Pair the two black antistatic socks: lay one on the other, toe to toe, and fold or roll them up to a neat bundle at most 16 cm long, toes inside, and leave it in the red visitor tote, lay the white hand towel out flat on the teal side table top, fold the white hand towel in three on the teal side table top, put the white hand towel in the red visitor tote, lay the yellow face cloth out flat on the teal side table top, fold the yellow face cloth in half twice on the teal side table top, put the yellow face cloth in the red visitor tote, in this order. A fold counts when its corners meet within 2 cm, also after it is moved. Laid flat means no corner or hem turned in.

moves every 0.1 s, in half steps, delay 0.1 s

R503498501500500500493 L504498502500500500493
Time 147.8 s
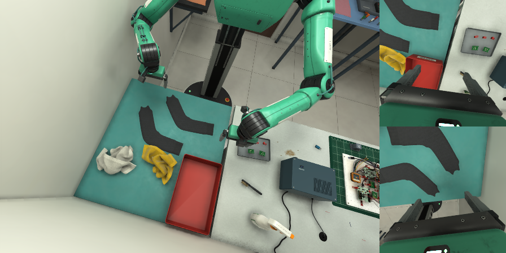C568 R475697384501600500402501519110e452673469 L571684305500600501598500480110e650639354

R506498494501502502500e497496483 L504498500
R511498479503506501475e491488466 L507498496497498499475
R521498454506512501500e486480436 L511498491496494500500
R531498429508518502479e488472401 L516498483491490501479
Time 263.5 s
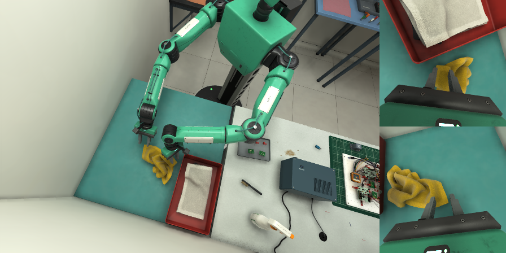C568 R462741312485583446404500526036e492686433 L505741293513591461427483434028e591675317

R502556496 L504554495
R500554500498500501500 L503552498
R503540501 L504540500
R502524503 L504524502
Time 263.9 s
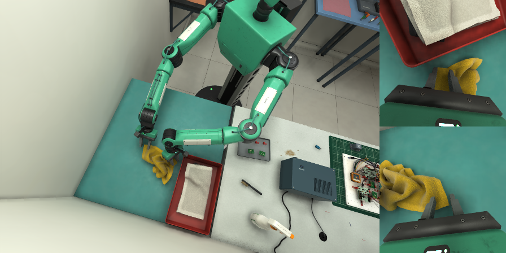C568 R462754311485582445403500526036e499692429 L506753291514591461427483434028e590682319

R503512505 L502512503500500500497
L501510502500500500509
hold
R500508504 L501508502502500499497
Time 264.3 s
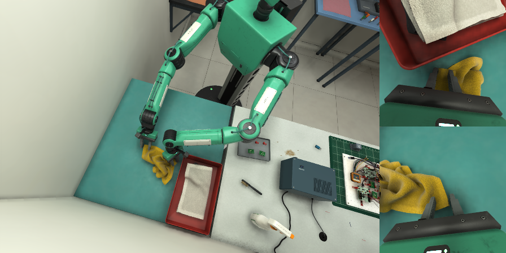C568 R462755311485582444404500526036e500693428 L506755291514591461427482434027e590682319

hold
hold
L501508502
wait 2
R505506504503500501491 L500506500502500499496
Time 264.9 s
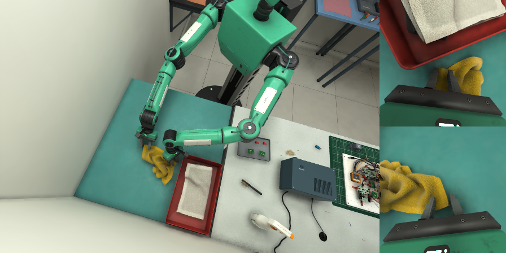C568 R462755311485582444403500526036e500693428 L506755291514591461427482434025e590682319

R509506504503500501482 L497504499502500499490
R509506504 L496506498
R510506505500500500491 L496506498502500499492
R512506504e500498500 L498506497
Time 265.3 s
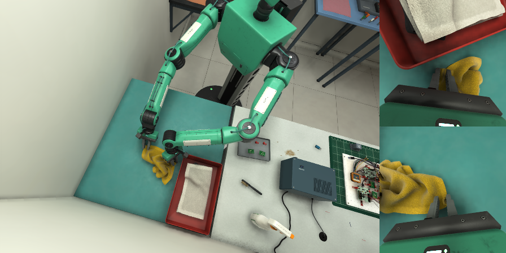C568 R464755310485582445403500526010e499693429 L505754291514591461427482433009e589682320

R510506505502500499495 L498508497
R511506503 L497508495
R511506503 L497508495
hold
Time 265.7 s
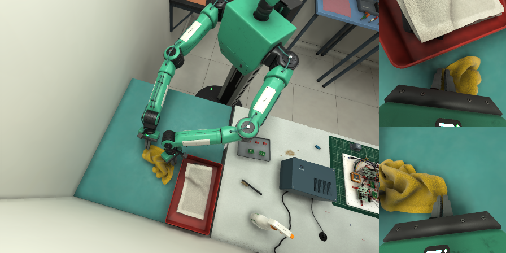C568 R465755310485582444403500526004e499692429 L504754290514591461427483433008e588682320

hold
hold
R505490504 L500492500504500495500
R505468504 L500472500507498493500
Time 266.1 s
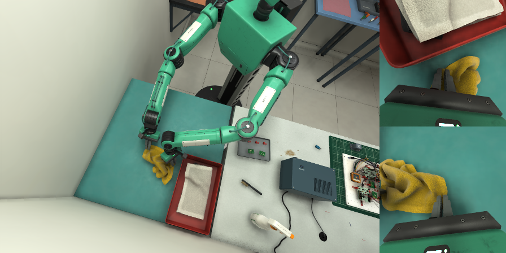C568 R466755310485582445403500526004e498692430 L504754290514591462427483433008e587682321

R500434507503502501500 L498438504513496490500
R496402512503502501500 L499408510515494490500
R490390525507504500500 L497392521511492503500
R482390535513508502500e477436505 L494392528505490516500
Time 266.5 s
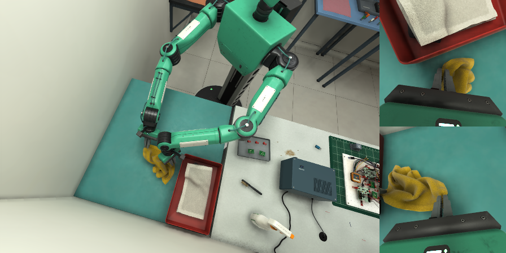C568 R465740311484583447404499527004e491684433 L504740290521593471429494430007e585674320

R476392541517510501500e483430503 L490392532502488527500
R471394544520512502500e493430500 L486394535501486532500
R470394547520512502500e498432497 L486394537501486535500
R469394548518512503500e500434493 L484396538501486535500
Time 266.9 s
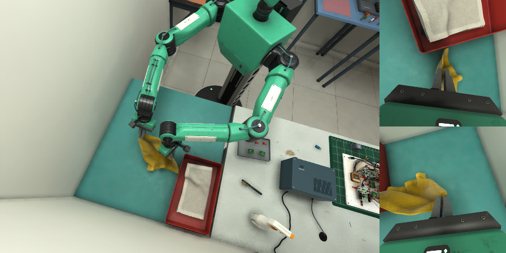C568 R460720318480588457406495533004e488672435 L501720296507596473437483424006e592668316

R470400547518512503500e509438492 L486398537502486534500
R473406543517512504500 L488406533503488531500
R481430533514510503500 L491428527502492522500e511474495
R488454522508506502500 L494454518502494515500
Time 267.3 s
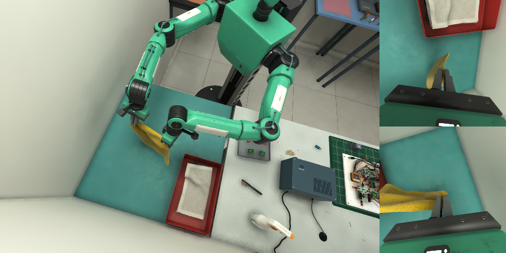C568 R454699327475592471409488540004e487658435 L498699303485595474451470419006e599661312

R494480513 L496478509
R497494507501502502500
L499498503
hold
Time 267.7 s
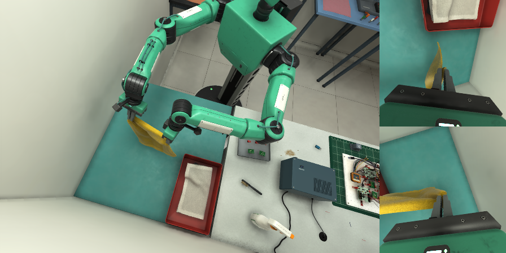C568 R452693330473593476411485543004e488654434 L497693305479594475455468417006e601659312

hold
hold
hold
hold
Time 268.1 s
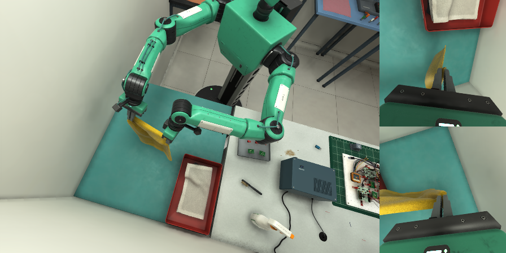C568 R452693330473593476411485543004e488654434 L497693305479594475455468417006e601659312

hold
hold
hold
hold
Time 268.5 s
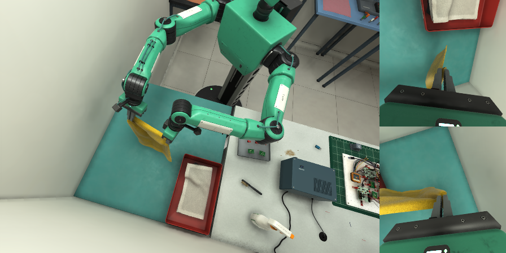C568 R452693330473593476411485543004e488654434 L497693305479594475455468417006e601659312

hold
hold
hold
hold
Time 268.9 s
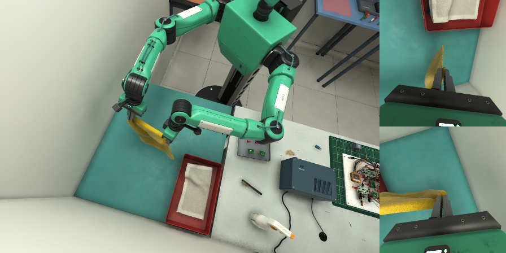C568 R452693330473593476411485543004e488654434 L497693305479594475455468417006e601659312

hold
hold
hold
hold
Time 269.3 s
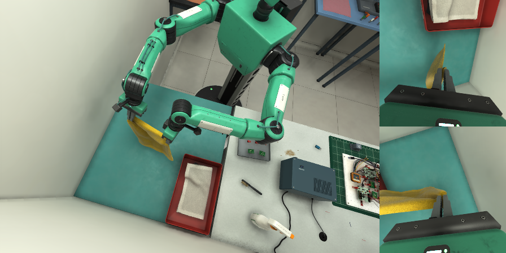C568 R452693330473593476411485543004e488654434 L497693305479594475455468417006e601659312

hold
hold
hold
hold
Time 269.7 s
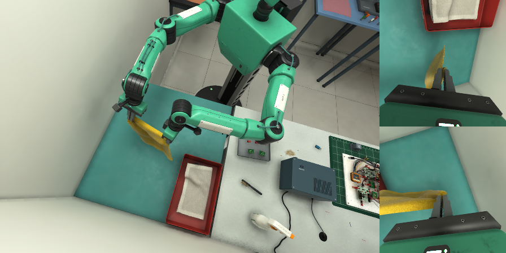C568 R452693330473593476411485543004e488654434 L497693305479594475455468417006e601659312

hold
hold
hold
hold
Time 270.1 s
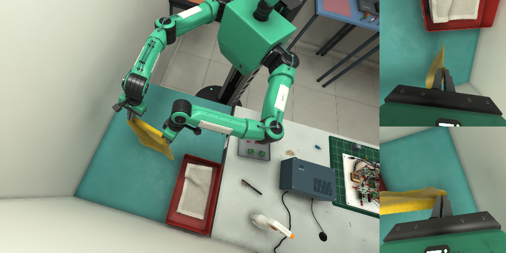C568 R452693330473593476411485543004e488654434 L497693305479594475455468417006e601659312

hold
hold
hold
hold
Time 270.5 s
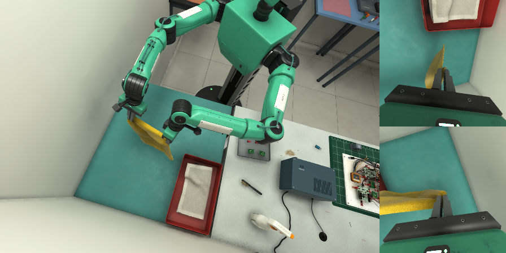C568 R452693330473593476411485543004e488654434 L497693305479594475455468417006e601659312

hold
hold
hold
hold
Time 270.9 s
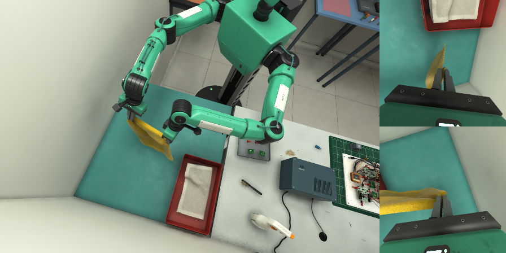C568 R452693330473593476411485543004e488654434 L497693305479594475455468417006e601659312

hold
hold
R508506516 L508506516
R516518533502502499500 L515520531498502501500
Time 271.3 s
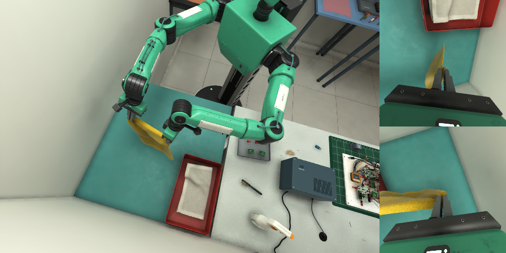C568 R452693330473593476411485543004e487655435 L497693305479594475455468417006e601659312

R526538557502506496500 L526538552500504500500
R535552572503506493500 L535552572502506499500
R539566582506504491500e452538567 L542564582505510497500
R541574585510502486500 L543572584509512492500
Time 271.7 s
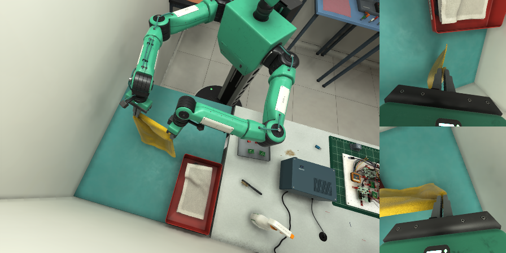C568 R458702342475594478412487545004e476661449 L504703317479595476452468418006e607665309

R540578579511502484500 L539578577513512487500
R538584573511500484500 L535582572513512487500
R536586569512500485500 L533584569513514487500
R535584568512500485500e487546539 L535582568513514487495
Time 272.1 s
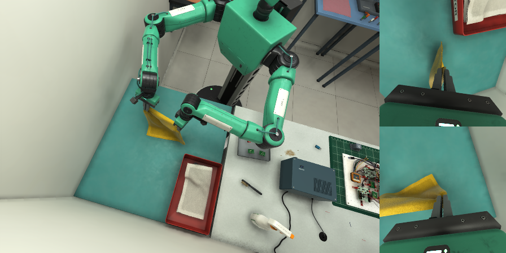C568 R466720358485598486411493545004e470672461 L512720333485598486442479421006e608674309

R536580569513500487500e488538538 L537578571515518486500
R537574574514502489500 L538572576514524484500e491532508
R540570579515504490500 L540568579516530483500
R540564579515504490500 L540564579517532482500
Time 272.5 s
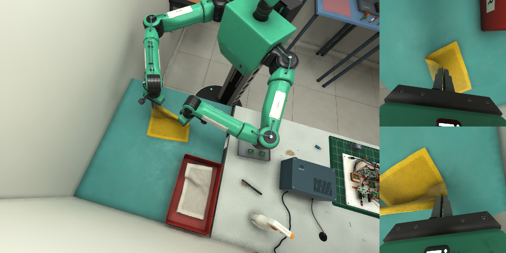C568 R473735371493600494411496545004e468678468 L519735346493600496431492428004e608680310

R539558574514504492500 L539558574514526484500
R535552568510504494500 L535550568510518489500
R527542554 L528542553507510496500
R519534538 L522534538
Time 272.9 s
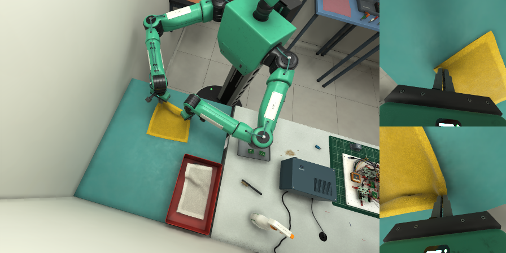C568 R482750389499600504412497547004e466686479 L527749364504600507418507443004e606689313

R513524520 L511522521
R505516508 L505514508
R502506503 L501506502
hold
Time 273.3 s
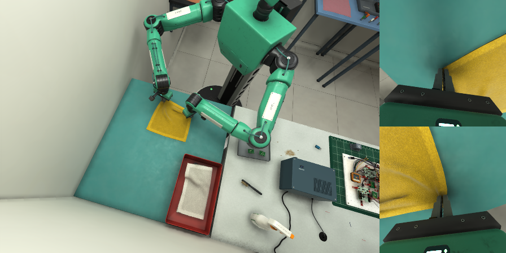C568 R484754392499600504412497547004e466688481 L529753367504600507418507443004e606691314

hold
hold
L503502501500500500532
L503500501
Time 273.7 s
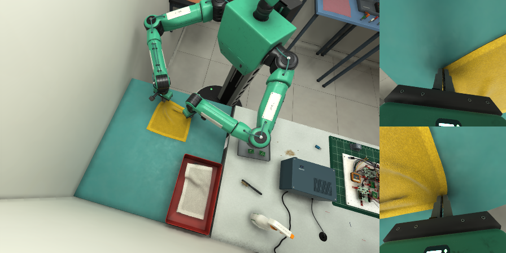C568 R484754392499600504412497547004e466688481 L529754367504600507418507443014e606691314

L500496500
hold
hold
L501498502
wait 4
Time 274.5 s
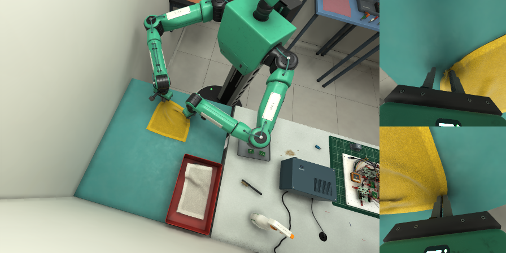C568 R484754392499600504412497547004e466688481 L529753367504600507418507443036e606691314

hold
L502500499
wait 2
L501498502
hold
L501490502
L501474502
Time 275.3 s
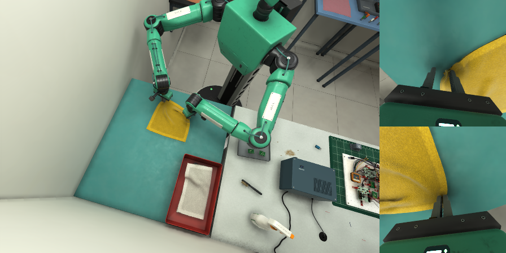C568 R484754392499600504412497547004e466688481 L529753367504600507418507443036e606691314

L492452498499504498500
L473432491497510499500
L447428483494520499500
L424438477490532499500
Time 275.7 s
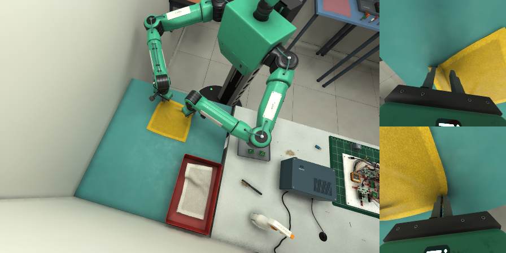C568 R484754392499600504412497547004e466688481 L527744366505600506416507446036e604687313

L406456469488540500500
L396472466487544501500
L392484463487546501500
L389494461486546504500
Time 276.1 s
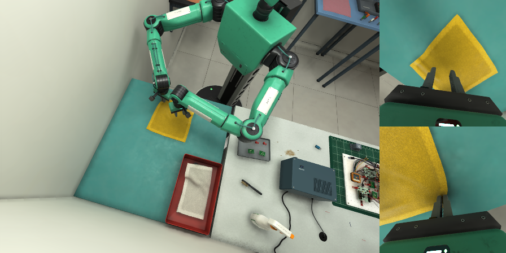C568 R484754392499600504412497547004e466688481 L507734360506600498404505471036e588679319

L387506462486546504500
L390516463486546504500
L394526462486544504500
L402538464487540506500
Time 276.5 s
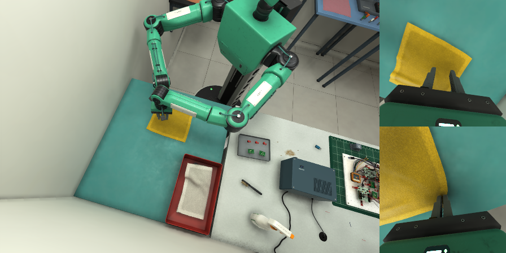C568 R484754392499600504412497547004e466688481 L483735352502599487400502505036e572675331

L421538471490534506500
L445530480492524505500
L471516487495514503500
L490508495
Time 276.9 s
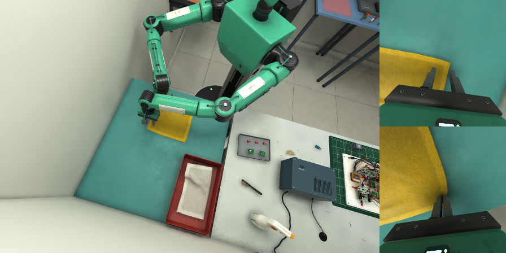C568 R484754393499600504412497547004e466688481 L465742346496598481404501529036e561677344

hold
hold
hold
hold
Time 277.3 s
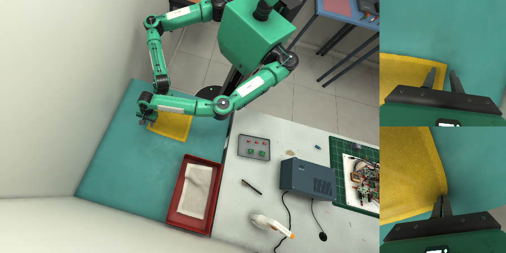C568 R484754393499600504412497547004e466688481 L464743345494598480405501531036e559678345

hold
L504498500
hold
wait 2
R502498499500500500532
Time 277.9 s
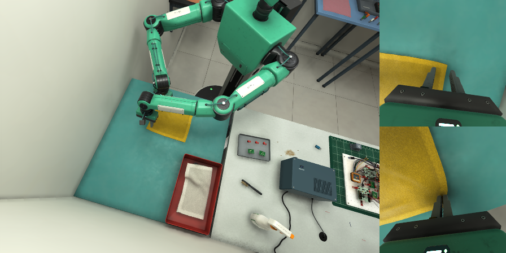C568 R484754393499600504412497547004e466688481 L464743345494598480405501531036e560678345

hold
R503496501
R503494501
hold
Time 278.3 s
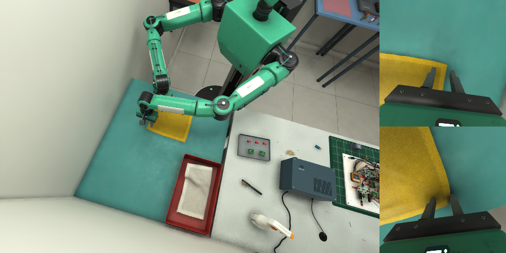C568 R484754392499600504412497547036e466688481 L464743345494598480405501531036e560678345

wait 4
R503498498
hold
hold
hold
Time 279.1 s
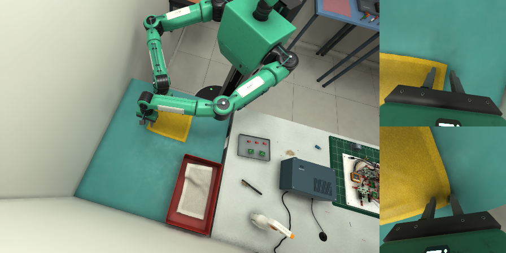C568 R484754392499600504412497547036e466688481 L464743345494598480405501531036e560678345

R498502504
R490504506501500502500
R478502514
R468494517e494488513
R471472518503498498500 L503498501503500501500
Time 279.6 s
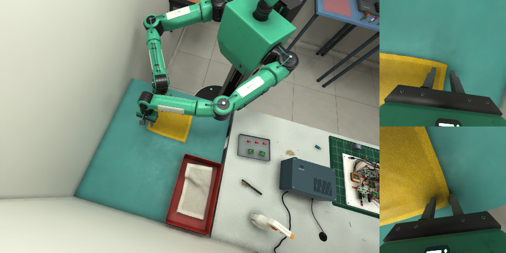C568 R480755394498600505412496547036e466687484 L464743345494598480405501531036e560678345

R482450513507496496500 L504496502506502499500
R503444508514490492500 L506496501514504496500
R520454506522484486500 L504496502520508495500
R524470504522484486500 L503498501520508495500
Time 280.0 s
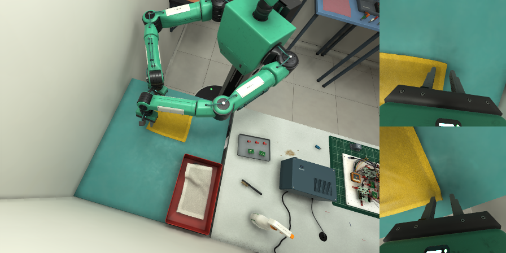C568 R477747397502599510410497544036e465683483 L464743346496599485405501533036e560678345

R518486503517488489500 L504498502514506496500
R511494503508494495500 L504498502508502497500
L504496502503500501500
hold
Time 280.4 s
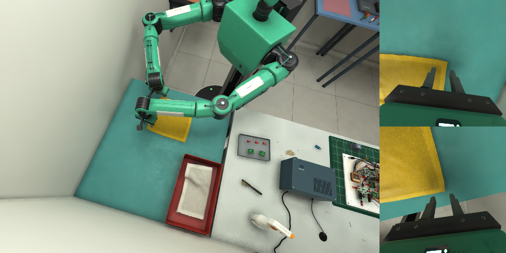C568 R480743397508597523406499535036e466681478 L464743346499600497407500537036e559679347

R503498501500500500500
R502500499 L503500501
R503510501 L501508502
R505522504 L501520502
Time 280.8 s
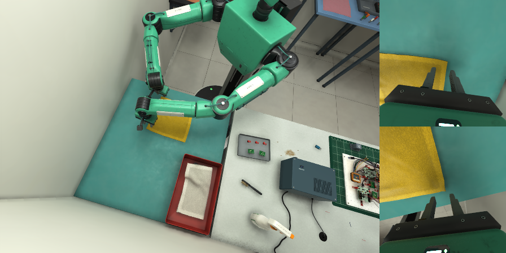C568 R480743397508597523406500535036e466682477 L464743346498600497407499537036e559679347

R508538505500502500500 L501536502
R508550505 L501548502499500498500
R508548505500502500500 L503546501
R505536504e504512495 L503536501
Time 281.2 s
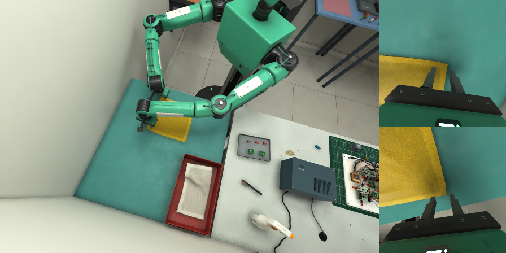C568 R481752398509597523407500536036e467687478 L463752346499600497407500537036e557684351

R506522501 L504520500
R504510500 L504510502
R503506501
L503506501
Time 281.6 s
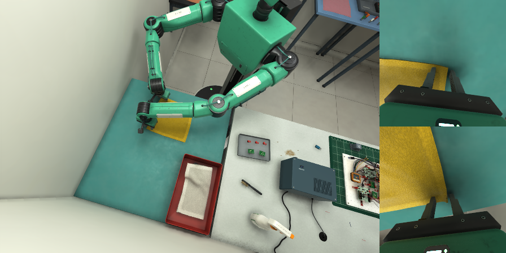C568 R482756398509597522407500537035e467687478 L463756346499600496407500537035e557685352

hold
hold
R506504499500500500491 L507504500501500502491
R508504497500500500482 L511504498501500502482
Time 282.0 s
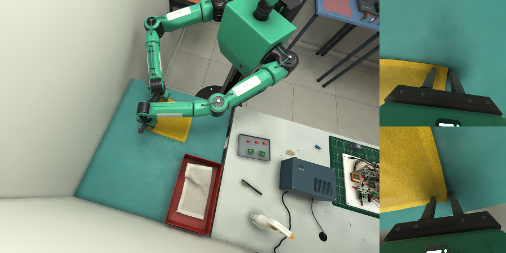C568 R482756398509597522407500537036e467687478 L463756346499600496407501537036e557685352

R512504497 L512504497
R511504498501500502491 L512504497500500500491
R511504498 L514504496
R511504498500500500495 L512504497500500500495
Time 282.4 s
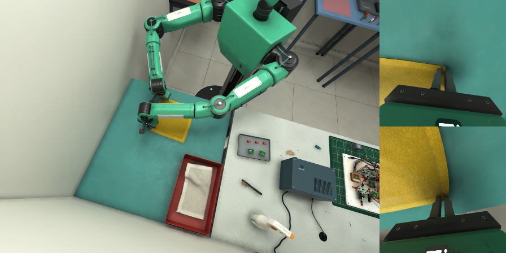C568 R484756397509597522407500537007e467688477 L465756345499600496407501537008e559685349

R512504497 L512504497
R512504497 L514504496
hold
hold
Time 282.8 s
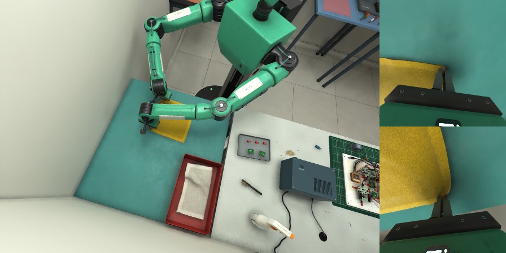C568 R485756397509597522407500537003e467688476 L467756345499600496407500537004e560685346

hold
R509492499502500503500 L511490498502500503500
R518476496504500507500 L519474493503500505500
R533454489505498511500 L535450485505500511500
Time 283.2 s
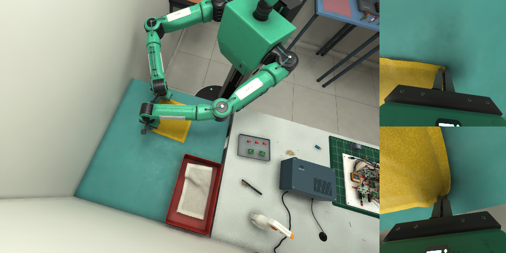C568 R486755397508597523407499537003e468687475 L468755345498600497407499537004e563685342

R549436484508498516500 L550434483507500519500
R562438478510498524500e516458431 L566434478510500524500
R572448472512496528500e523432412 L577442473512502528500
R580464469513496532500e538416394 L585460470515502531500
